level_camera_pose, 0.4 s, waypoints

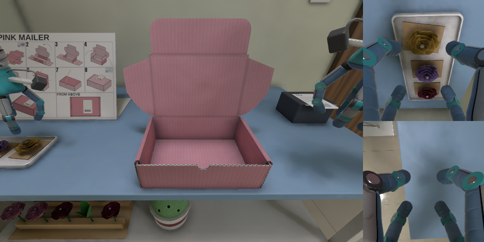R 280 132 231, -12 99 4, 72 6 69, 45, tips 0 -29 123, 29 0 123, 0 29 123, -29 0 123. L -396 189 306, -18 98 0, 70 13 -71, 70, tips 0 41 123, 41 0 123, 0 -42 123, -41 0 123. Base. Head 0 32. Camera 286, 0 53 85, 100 0 0
R570533308488599504572506569045t500500500i500500500m500500500r500500500 L401547326482598500570513429070t500500500i500500500m500500500r500500500 B500500500 E500500

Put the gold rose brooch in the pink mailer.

Ri500500501r501500500 L400562327482598500570513429065t500496500i496500500m500504500r504500500
